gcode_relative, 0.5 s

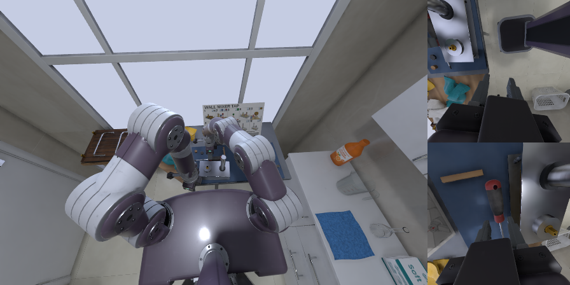R 458 -18 68, -17 1 -99, -99 1 17, 38. L 228 78 200, 0 0 -100, -96 29 1, 40. Base. Camera 12 -6 930, 54 -5 -84, -9 -100 0

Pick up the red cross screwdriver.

T1 G91 G1 X-6.8 Y-1.6 Z-34.9
T2 G91 G1 X0.0 Y0.0 Z0.0 A0.0 B0.0 C0.0 S40.1
